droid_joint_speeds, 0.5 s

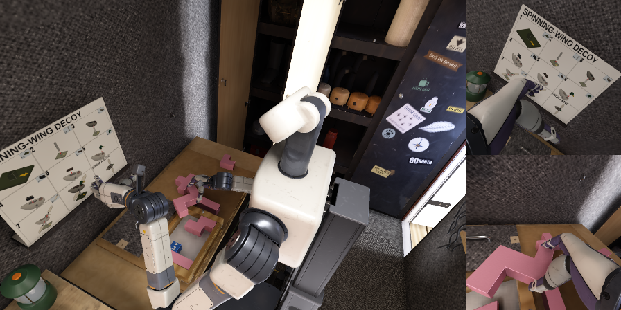R joints -6 19 -25 123 -20 -73 76, 468 -171 887, 32 23 -92, 79 -60 13, 80, tips 15 -1 125, 23 96 127, 6 92 125, -10 43 56, -22 42 51. L joints 26 21 -14 135 13 -79 96, 559 135 1221, 60 -72 -36, -77 -64 -3, 96, tips 15 12 123, 21 -106 124, 4 -106 125, -13 -107 122, -28 -104 102. Torso joints 790. Base. Camera 16 535 1841, 27 -71 -65, -91 -41 7

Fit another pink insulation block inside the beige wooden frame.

[0.04, 0.11, -0.33, 0.06, 0.25, 0.22, -0.31, 0.32, 0.000, 0.000, 0.000, 0.000, 0.000, 0.000, 0.000, 0.000, 0.000, 0.000, 0.000, 0.000, 0.000, 0.000, 0.000, 0.00, 0.00, 0.00, 0.00, 0.00, 0.00, 0.00, 0.00, 0.000, 0.000, 0.000, 0.000, 0.000, 0.000, 0.000, 0.000, 0.000, 0.000, 0.000, 0.000, 0.000, 0.000, 0.000, 0.001, 0.000, 0.000, 0.000]
